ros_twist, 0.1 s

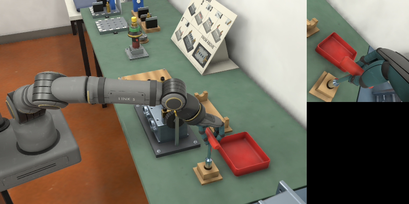R 495 -400 136, 1 -1 -100, 95 -31 1, 4, tips 13 31 105, 20 48 105, 6 46 105. Base. Camera 54 -957 784, 35 73 -59, 89 -46 -4

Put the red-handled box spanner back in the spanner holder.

twist: {linear: {x: -0.007, y: 0.004, z: -0.052}, angular: {x: 0.00, y: 0.00, z: 0.00}}
gripper: {position: 0.000}
thumb: {thumb_x: 0.000, thumb_y: 0.000, thumb_z: 0.000}
index: {index_x: 0.000, index_y: 0.000, index_z: 0.000}
middle: {middle_x: 0.000, middle_y: 0.000, middle_z: 0.000}
cmd_vel: {linear: {x: 0.000, y: 0.000}, angular: {z: 0.00}}
